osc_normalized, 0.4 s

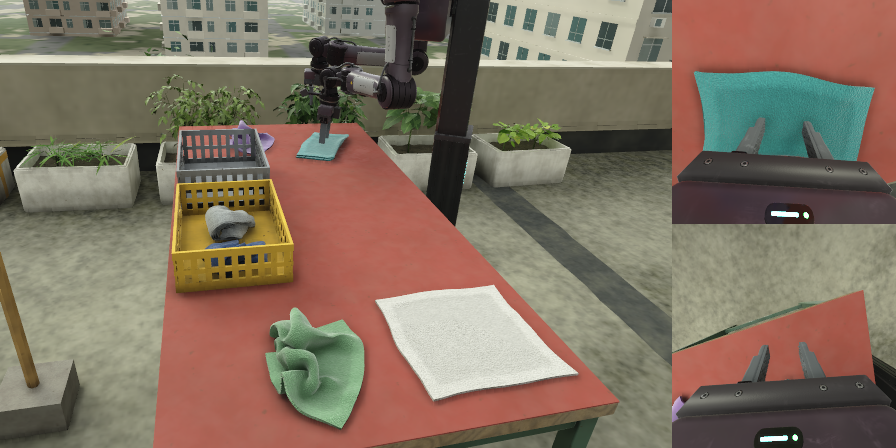R 424 -210 898, 3 -8 -100, -96 -29 -1, 42. L 323 21 838, 9 1 -100, 9 -100 0, 53. Base. Camera -169 1646 1391, 23 -86 -47, -96 -28 5

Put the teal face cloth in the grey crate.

[0.000, 0.000, 0.000, 0.000, 0.000, 0.000, 0.25, 0.001, 0.002, -0.071, 0.000, 0.000, 0.000, 0.03, 0.000, 0.000, 0.000]
